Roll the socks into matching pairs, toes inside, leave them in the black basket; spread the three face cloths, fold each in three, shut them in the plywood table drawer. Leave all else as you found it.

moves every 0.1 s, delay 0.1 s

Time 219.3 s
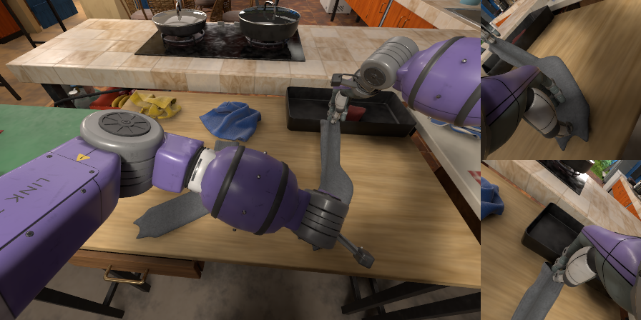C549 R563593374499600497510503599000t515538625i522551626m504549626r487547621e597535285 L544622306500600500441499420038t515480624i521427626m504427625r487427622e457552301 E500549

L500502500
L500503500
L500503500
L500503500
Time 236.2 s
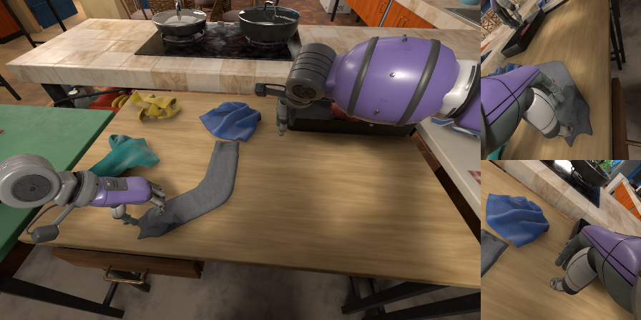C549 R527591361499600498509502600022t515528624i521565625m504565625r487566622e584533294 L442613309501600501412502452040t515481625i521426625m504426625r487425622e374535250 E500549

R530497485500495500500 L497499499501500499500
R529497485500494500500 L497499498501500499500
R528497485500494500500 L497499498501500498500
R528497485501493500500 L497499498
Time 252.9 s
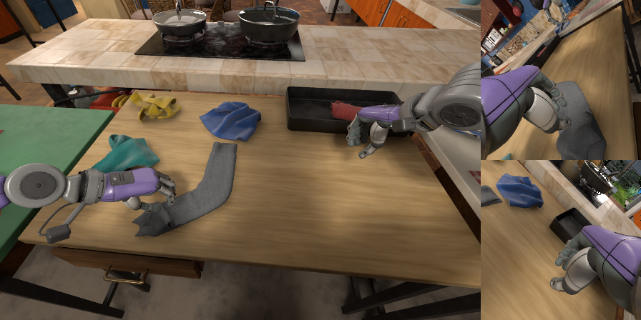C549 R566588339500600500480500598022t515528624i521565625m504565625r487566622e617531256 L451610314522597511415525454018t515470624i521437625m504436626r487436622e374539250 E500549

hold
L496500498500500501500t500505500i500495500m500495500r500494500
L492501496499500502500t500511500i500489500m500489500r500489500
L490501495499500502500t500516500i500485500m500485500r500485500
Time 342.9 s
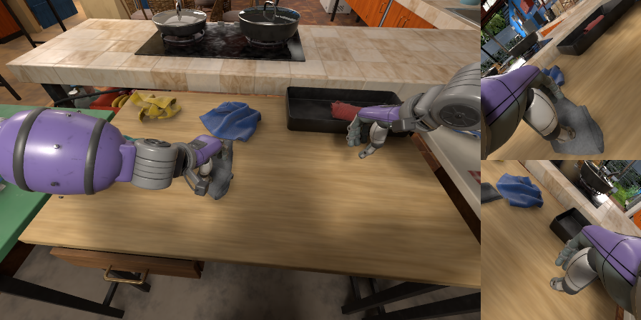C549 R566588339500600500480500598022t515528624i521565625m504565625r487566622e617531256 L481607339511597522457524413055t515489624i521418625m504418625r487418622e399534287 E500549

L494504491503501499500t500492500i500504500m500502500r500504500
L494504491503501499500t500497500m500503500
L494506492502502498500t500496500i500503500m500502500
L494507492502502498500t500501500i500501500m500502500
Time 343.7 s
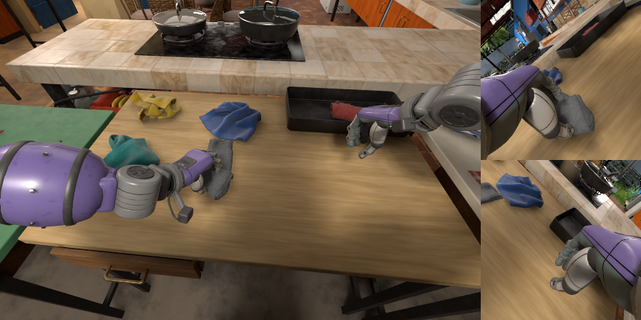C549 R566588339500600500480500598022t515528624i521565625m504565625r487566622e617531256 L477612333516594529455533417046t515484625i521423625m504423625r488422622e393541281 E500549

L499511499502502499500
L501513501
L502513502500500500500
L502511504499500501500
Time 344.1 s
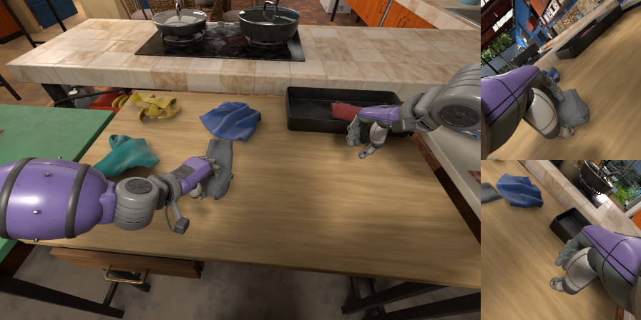C549 R566588339500600500480500598022t515528624i521565625m504565625r487566622e617531256 L476617332519593532453537419046t515484625i521423625m504423625r488422622e392546279 E500549

L502507503497500502500e506496508
L501504502496500502500
L501502502496500502500
L501502502496500502500
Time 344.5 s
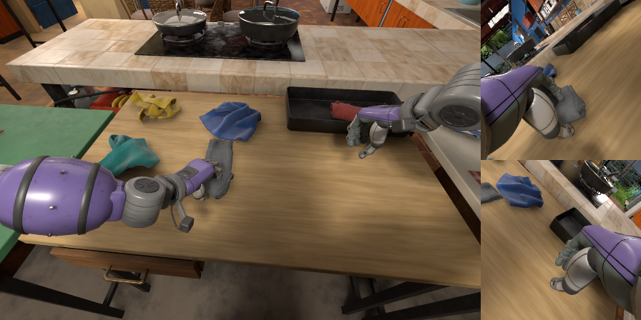C549 R566588339500600500480500598022t515528624i521565625m504565625r487566622e617531256 L477620334517594528453533418046t515484625i521423625m504423625r488422622e394545281 E500549

L501503502496500502500
L501503501497500502500
L501502501497500502500
L500502501497500502500
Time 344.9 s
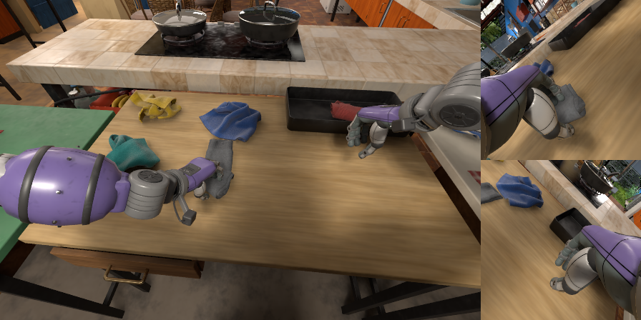C549 R566588339500600500480500598022t515528624i521565625m504565625r487566622e617531256 L477621334514596523452527417046t515484624i521423625m504423625r488422622e396543284 E500549

L500502501498500502500
L500501500498500501500m500499500
L500501500t499500500
hold
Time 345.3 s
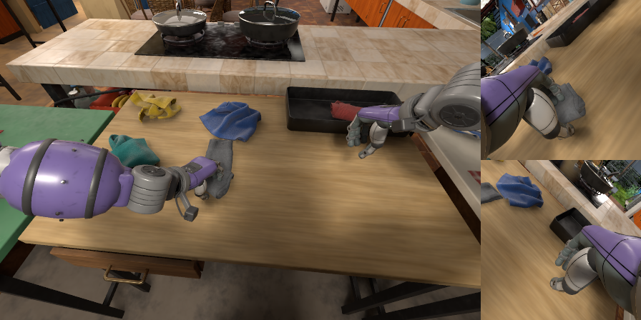C549 R566588339500600500480500598022t515528624i521565625m504565625r487566622e617531256 L477621334511598519451522416046t515484625i521423625m504423625r488422622e398541285 E500549

hold
L501501501501500500500t500494500i500506500m500505500r500506500
L502501502502500499500t500489500i500511500m500511500r500511500
L502501502503500498500t500488500i500512500m500511500r500512500
L501501502503500498500t500489500i500512500m500511500r500512500
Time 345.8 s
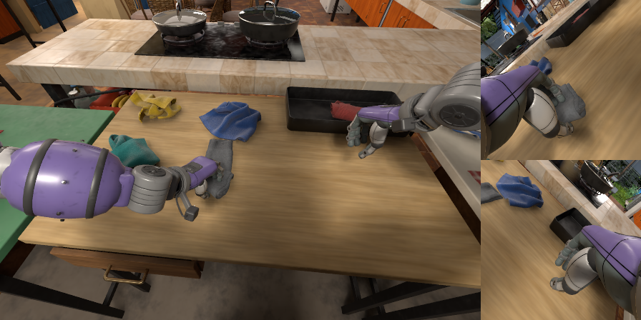C549 R566588339500600500480500598022t515528624i521565625m504565625r487566622e617531256 L478621335512597521451524416036t515479625i521428626m504427625r487428622e398542285 E500549

L500501502503500498500t500496500i500506500m500505500r500506500
L500502502503500498500t500496500i500505500m500505500r500505500
L501501502504500498500t500499499m499500500r500504499
L501501502505500497500t500493498i500505498m500502499r500506499
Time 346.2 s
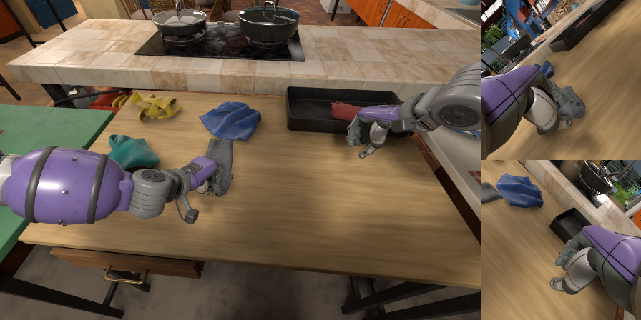C549 R566588339500600500480500598022t515528624i521565625m504565625r487566622e617531256 L478621336515596525452529417018t515470625i521438626m504437625r487438622e397545284 E500549

L500501502505500497500t501488496i500508497m500503499r500505500
L500502502506500497500t501485496i499509497m500504499
L501502501507500496500
L501502501508499495500t501491497e497515491
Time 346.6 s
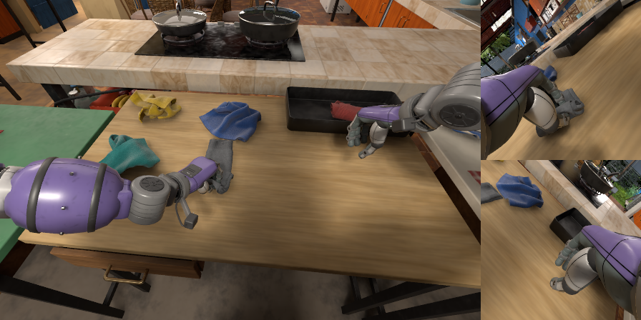C549 R566588339500600500480500598022t515528624i521565625m504565625r487566622e617531256 L479621337519593533453538420007t516463623i521442625m504440624r487443622e396549281 E500549

L500502502510499493500t501491497r500502500
L500502502511500493500
L500502501508500496500
L500501500
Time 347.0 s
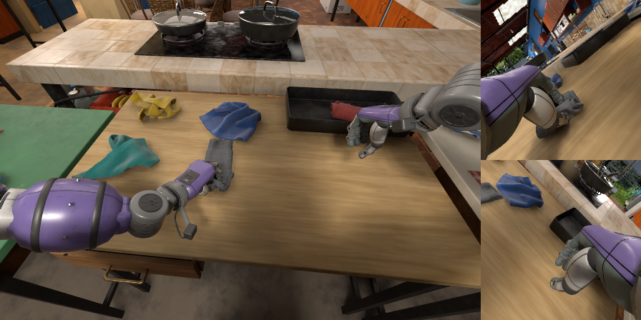C549 R566588339500600500480500598022t515528624i521565625m504565625r487566622e617531256 L480621338526585545457552426006t516462623i520442625m504440624r487445622e394557276 E500549

hold
hold
hold
Le498508493
Le497516486
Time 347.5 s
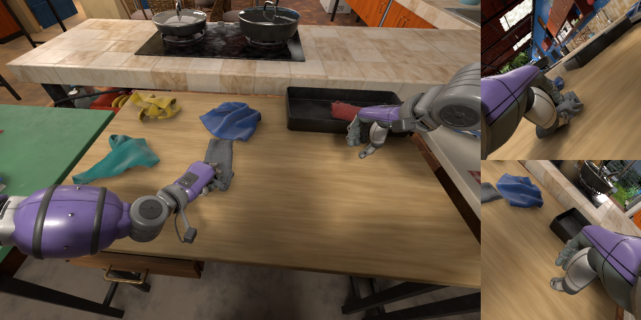C549 R566588339500600500480500598022t515528624i521565625m504565625r487566622e617531256 L480621338527584548458555428006t516462623i520442625m504440624r487445622e394559274 E500549

L500501500t501491497e497519483
Le498519483
Le500519483
Le501519482
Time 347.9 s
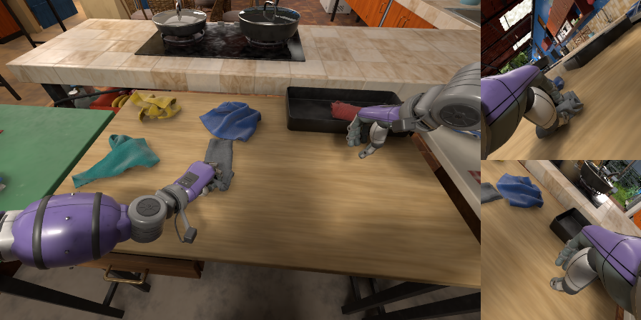C549 R566588339500600500480500598022t515528624i521565625m504565625r487566622e617531256 L480621338527584547458555428006t516462623i520442625m504440624r487445622e393565269 E500549

Le502518483
Le503518484
Le504518484
L500500501499500500500e503512489
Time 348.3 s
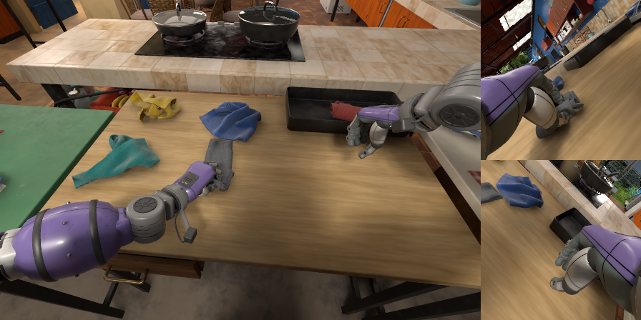C549 R566588339500600500480500598022t515528624i521565625m504565625r487566622e617531256 L479621338527584547458555428006t516462623i520442625m504440624r487445622e393573262 E500549

L500500501498500501500
L501500500496500502500
L501499500496500502500
L500499500495500502500i500509497m501502499
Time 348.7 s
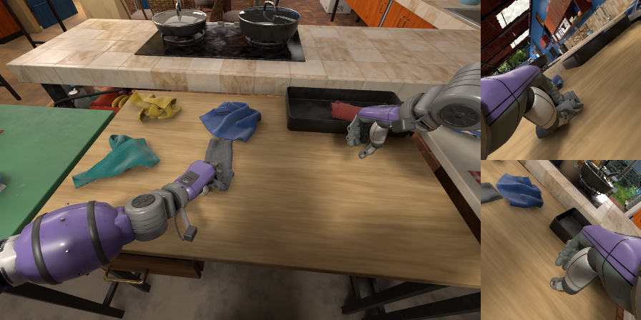C549 R566588339500600500480500598022t515528624i521565625m504565625r487566622e617531256 L480621338526586545457552426006t516462623i520442625m504440624r487445622e394574261 E500549

L500499500495500503500
L500499500495500503500
L500499500494500503500
L500498499494500504500
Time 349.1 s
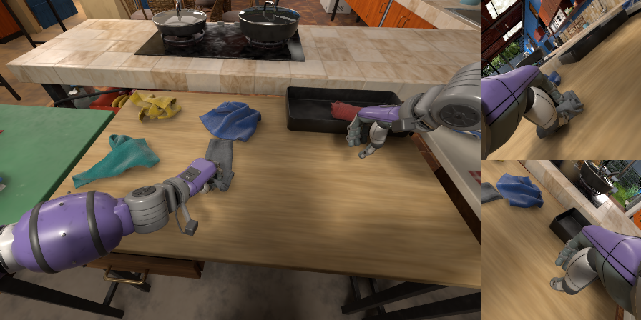C549 R566588339500600500480500598022t515528624i521565625m504565625r487566622e617531256 L480621337522590539455545422006t516462623i521442625m505440624r487445622e394571264 E500549

L501498499494500504500
L501498500493500503500
L500498500493500504500
L500498499493500504500
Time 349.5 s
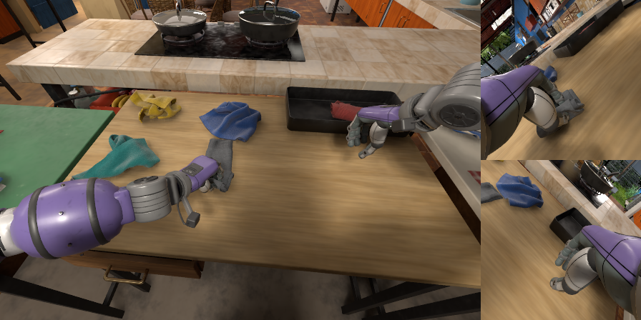C549 R566588339500600500480500598022t515528624i521565625m504565625r487566622e617531256 L480620337518594530453534418006t516462623i521442625m505440624r487445622e394567269 E500549

L501498499493500504500
L501498499492500504500
L500497500492500504500
L500497500492501504500e504486513
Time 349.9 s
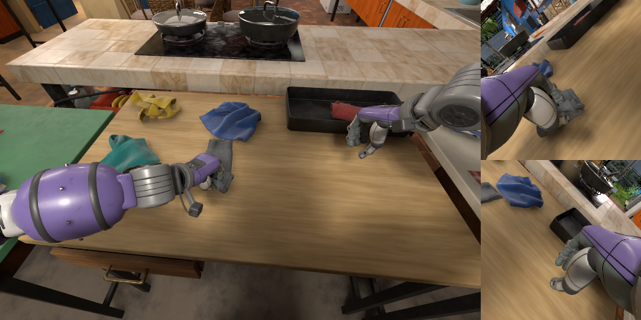C549 R566588339500600500480500598022t515528624i521565625m504565625r487566622e617531256 L479619336511598518452521415006t516462623i521442625m505441624r487445622e396561275 E500549

L500497499492501505500
L500497499492500505500
L501497499492499505500
L501497499492499505500
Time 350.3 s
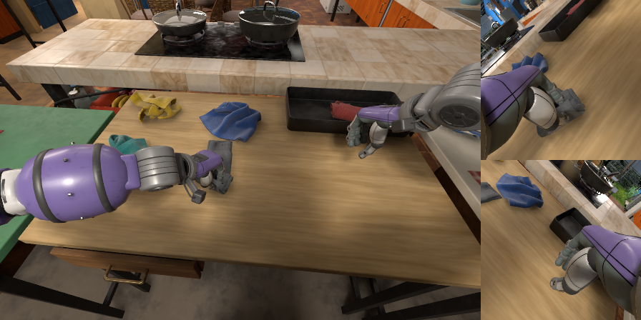C549 R566588339500600500480500598022t515528624i521565625m504565625r487566622e617531256 L479618335504600506450507414006t516462623i521443625m505441624r487445622e398557280 E500549

L500497498492499504500
L500496498491499504500
L500496498491499505500
L501496497491499505500
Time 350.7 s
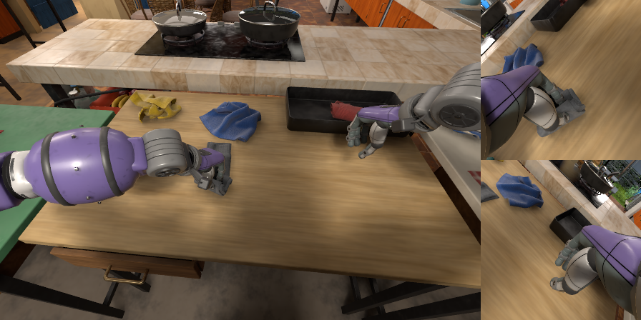C549 R566588339500600500480500598022t515528624i521565625m504565625r487566622e617531256 L479617334498600495451494413006t516462623i521443625m505441624r487445622e400554284 E500549

L500496497492498505500
L500496497492498505500
L500496498491499504500
L500496498491499504500
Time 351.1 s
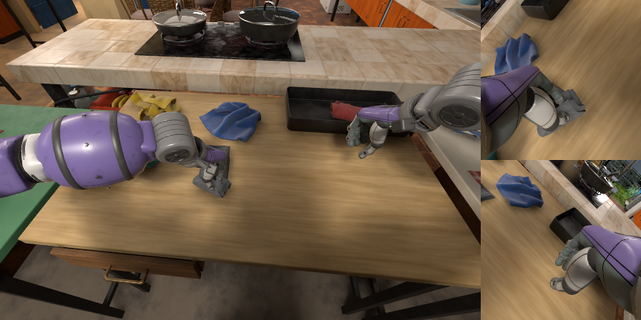C549 R566588339500600500480500598022t515528624i521565625m504565625r487566622e617531256 L479615332491598482454480413006t516462623i521443625m505441624r487445622e404552288 E500549

L500496498491498505500
L500498499491498505500e512492510
L501499500491499505500
L501498501492498504500
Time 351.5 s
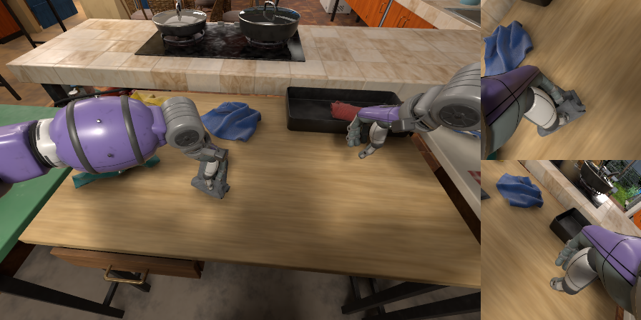C549 R566588339501600500480500598022t515528624i521565625m504565625r487566622e617531256 L479614331485594468458465416006t516462623i521443625m505441624r487445622e409549291 E500549

L500499501492497504500
L500499502492497504500
L501500503491496504500
L501500505492496503500
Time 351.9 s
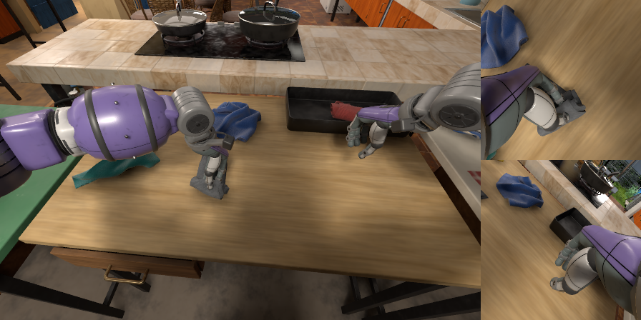C549 R566589339501600500480500598022t515528624i521565625m504565625r487566622e617531256 L479613331481587454465451421006t515462623i521443625m505441624r487445622e416548296 E500549

L501500505492496503500
L500501505492496503500
L500501506493496503500
L501501507493496503500
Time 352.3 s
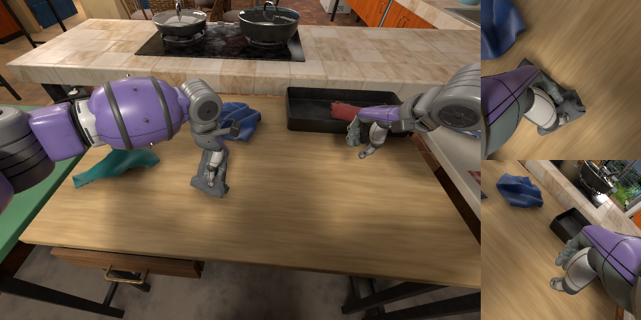C549 R566589339501600500480500598022t515528624i521565625m504565625r487566622e617531256 L479613332480580444471441425006t515462623i521443625m505441624r487445622e421548298 E500549

L501500507493497503500
L501500506493497503500
L501501506493497503500
L501501507494496502500
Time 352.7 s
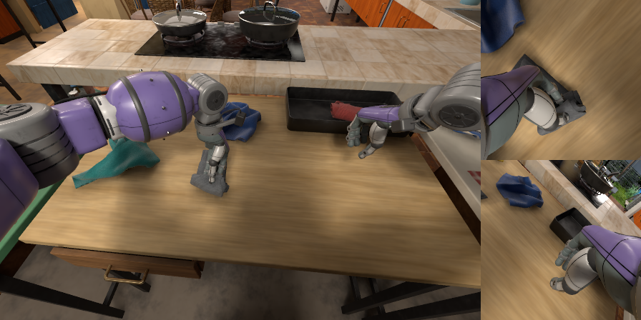C549 R566589339501600500480500598022t515528624i521565625m504565625r487566622e617531256 L479613335480573434478431431006t515462623i521443625m505441624r487445622e428548300 E500549

L501501507495495501500
L500501507497494501500
L500502508498493501500
L500503509498493501500
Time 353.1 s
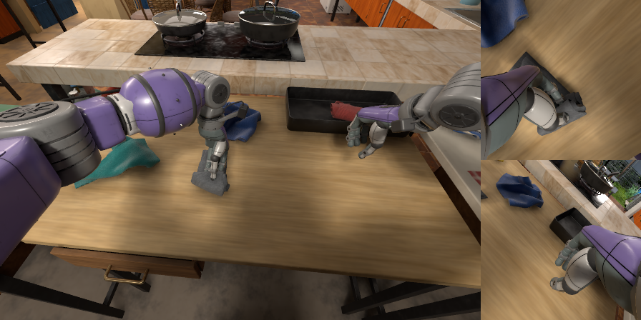C549 R566589339500600500480500598022t515528624i521565625m504565625r487566622e617531256 L480613338484567428484426435006t515462623i521443625m505441624r487445622e435549301 E500549

L501503509497494501500
L501503510498494501500
L501503510498494500500
L501505510498495500500
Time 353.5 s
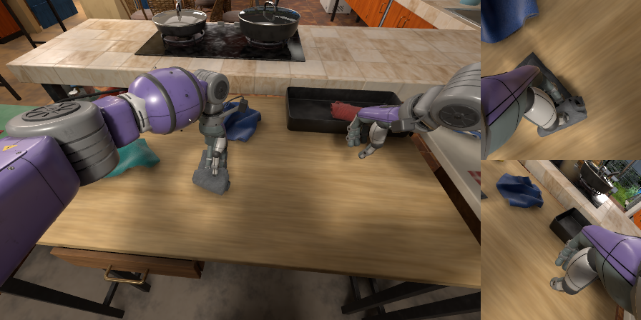C549 R566589339500600500480500598022t515528624i521565625m504565625r487566622e617531256 L480614342491564424492423437006t515462623i521443625m505441624r487445622e442549302 E500549

L501506510499495500500
L501507511499496500500
L500506509498496500500
L501504504499497501500
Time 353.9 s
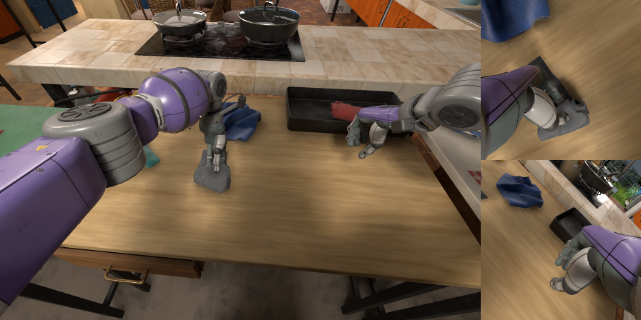C549 R566589339501600500480500598022t515528624i521565625m504565625r487566622e617531256 L481616346497562421496421438006t515462623i521443625m505441624r487445622e453550302 E500549

L500502501
hold
hold
hold
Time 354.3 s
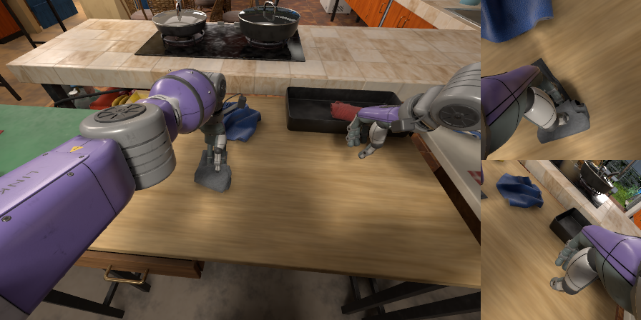C549 R566589339500600500480500598022t515528624i521565625m504565625r487566622e617531256 L481617347498561421498421439006t515462623i521443625m505441624r487445622e462549301 E500549

hold
hold
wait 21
L500500504504500500500i500507498
L500500506508500500500t501497499i500501499m499497501r500495500
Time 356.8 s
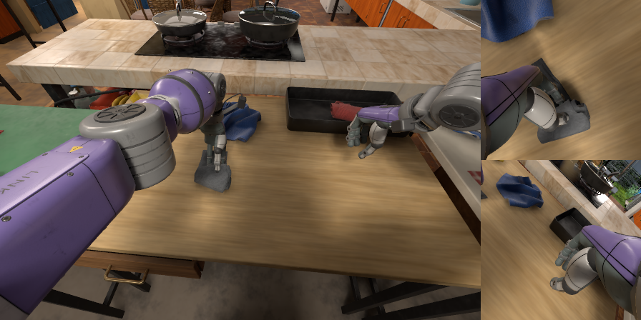C549 R566589339500600500480500598022t515528624i521565625m504565625r487566622e617531256 L481617347498561421499421439006t515462623i521443625m505441624r487445622e462549301 E500549

L499500504510500500500t500512502i500488501m499487502r500484500
L500499502513500499500t500523501i500478500m500483501r500480500
L500499501516500499500t500524501i500479500m500484500r501486500e454496498
L500499500516500499500t500514500i500488500m500490500r500488499
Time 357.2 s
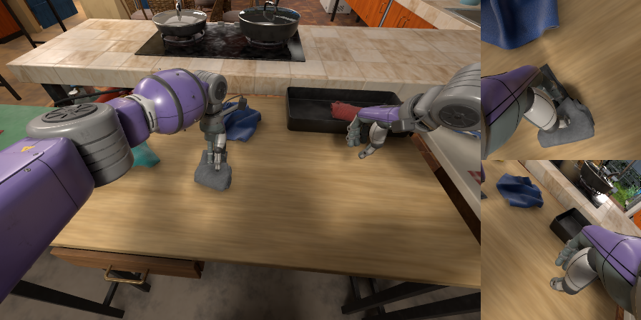C549 R566589339500600500480500598022t515528624i521565625m504565625r487566622e617531256 L481618349498573431498431427027t515473624i521432626m504429625r487431622e443550302 E500549

L500498500516500499500m500493500
L501498502514500499500i500498500
L501499502511500499500m500498500
L501499502510500500500m500501500
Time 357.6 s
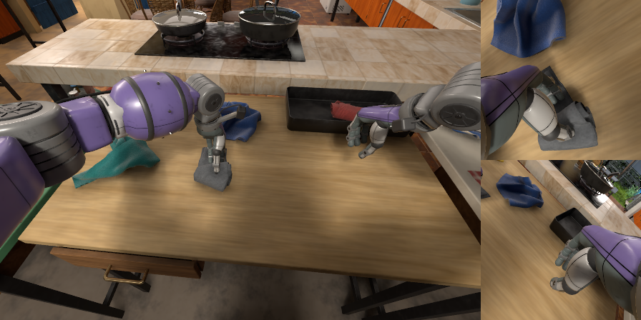C549 R566588339500600500480500598022t515528624i521565625m504565625r487566622e617531256 L481617351499587450498450413053t515487624i521420625m504419625r487420621e429548300 E500549

L500500502508500500500
L501500502507500500500
L500500502506500499500
L500500502505500499500
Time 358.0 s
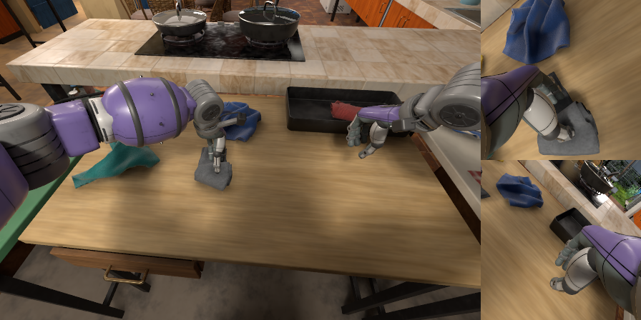C549 R566588339500600500480500598022t515528624i521565625m504565625r487566622e617531256 L481617352499593462498462407053t515487624i521419625m504419625r487419621e425548299 E500549

L500500502505500500500
L500500502505500500500
L500500503504500500500
L500500502503500500500
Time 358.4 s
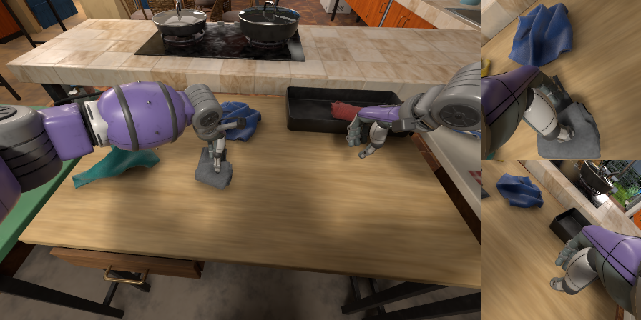C549 R566588339500600500480500598022t515528624i521565625m504565625r487566622e617531256 L481617353500595470498470405053t515487624i521419625m504419625r487419621e422548298 E500549

L500500501502500500500
hold
hold
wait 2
L500497500503500500500
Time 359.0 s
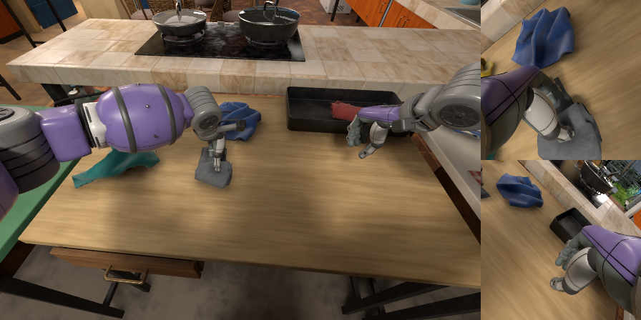C549 R566588339500600500480500598022t515528624i521565625m504565625r487566622e617531256 L481617354500596473498473404053t515487624i521419625m504419625r487419621e422548298 E500549

L500493499506500500500e493494499
L500490498508500500500
L500489498509500500500
L500489498510500500500
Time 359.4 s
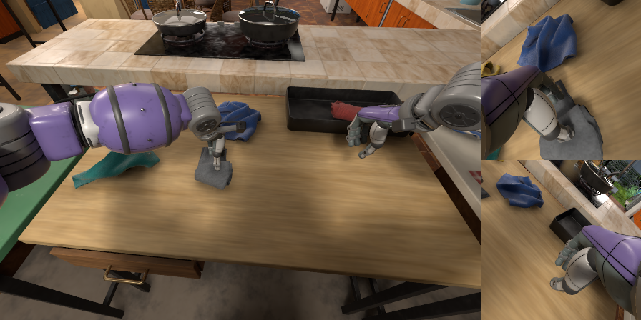C549 R566588339500600500480500598022t515528624i521565625m504565625r487566622e617531256 L481615354500598480498480402053t515487624i521419625m504419625r487419621e419546297 E500549

L500489497511500500500
L500490496511501499500
L500492496511503499500
L500494494510506499500
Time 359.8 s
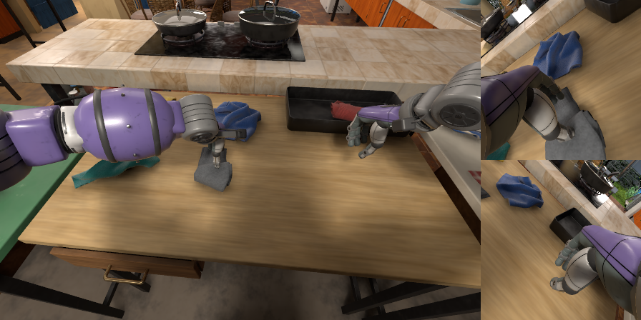C549 R566588339500600500480500598022t515528624i521565625m504565625r487566622e617531256 L481610353500600497497497400053t515487624i521419625m504419625r487419621e414546295 E500549

L501495491509507499500
L501495487509508499500
L502496485508508499500e486500491
L502497485507507499500e488500492
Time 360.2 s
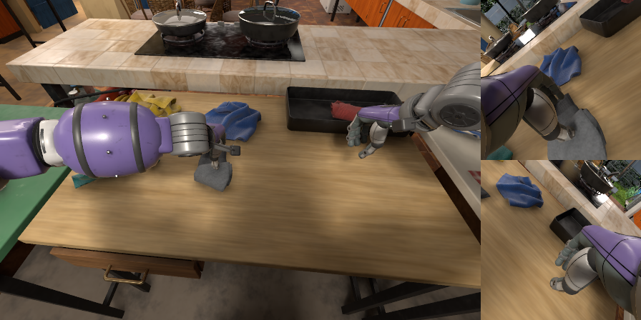C549 R566588339500600500480500598022t515528624i521565625m504565625r487566622e617531256 L482607350502599512487512402053t515487624i521419625m504419625r487419621e408547292 E500549

L502498486507506499500e489503492
L501499487506505499500e490504492
L501499489505505499500
L501500493
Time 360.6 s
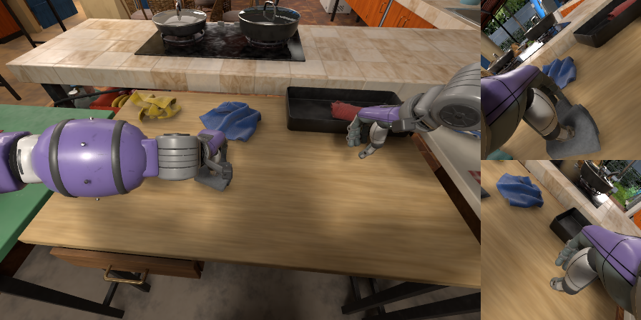C549 R566588339500600500480500598022t515528624i521565625m504565625r487566622e617531256 L483606343506597523477523405053t515487624i521419625m504419625r487419621e403548287 E500549

hold
hold
hold
L498501498501501500500t500499500i500501500m500501500
L496501496
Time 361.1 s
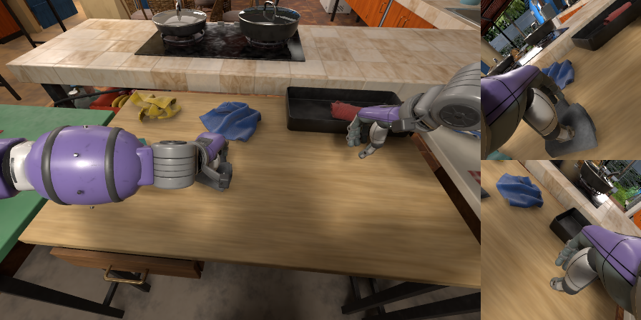C549 R566588339500600500480500598022t515528624i521565625m504565625r487566622e617531256 L483606342506597524476525406053t515487624i521419625m504419625r487419621e402548287 E500549

L494502494502501499500
L494502494502501499500
L494504494502502499500
L494504495503502499500
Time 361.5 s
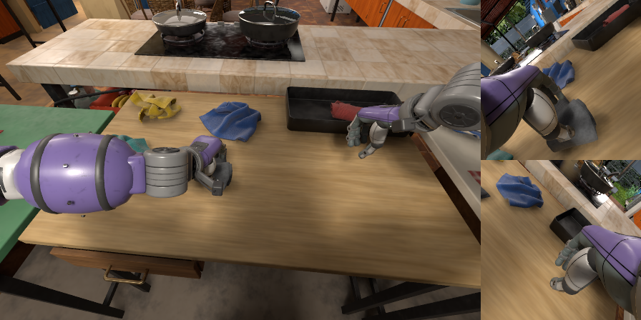C549 R566588339500600500480500598022t515528624i521565625m504565625r487566622e617531256 L481607340508596526474527407051t515486624i521420625m504420625r487419621e399549285 E500549

L494505495503501499500
L495506496503502499500
L496507497503502499500
L496507497503502499500
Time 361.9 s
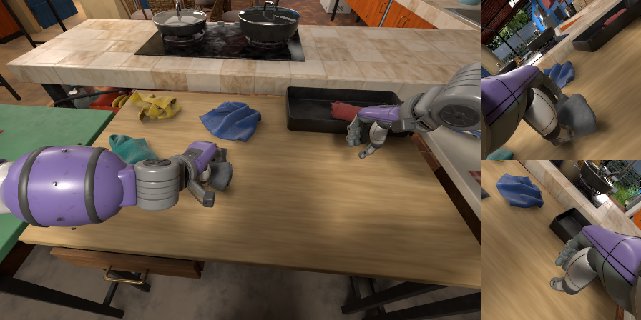C549 R566588339500600500480500598022t515528624i521565625m504565625r487566622e617531256 L478609338510595530472532409051t515486624i521420625m504420625r487419621e396551281 E500549

L497508498503502499500
L499509499503502499500
L501511501501501500500
L501513503e504503503
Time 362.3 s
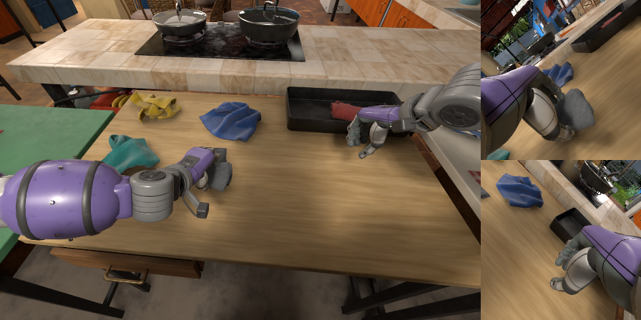C549 R566588339500600500480500598022t515528624i521565625m504565625r487566622e617531256 L477613337512593534470537412051t515486624i521420625m504420625r487419621e395555278 E500549

L501513504499500501500
L501510503498500501500
L501507502497500501500
L501505502497500501500
